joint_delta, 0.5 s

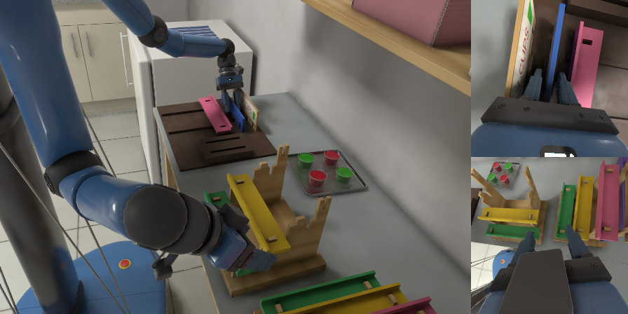R joints 58 6 113 47 -105 -64, 423 -468 258, 66 29 -70, 41 -91 0, 64. L joints 30 31 45 28 -87 64, 543 365 45, 8 -49 -87, -99 -16 -1, 32. Torso joints 784. Base. Camera 300 -854 738, 17 78 -60, 98 -18 5

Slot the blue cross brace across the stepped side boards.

L498491529500483512468 B500500500
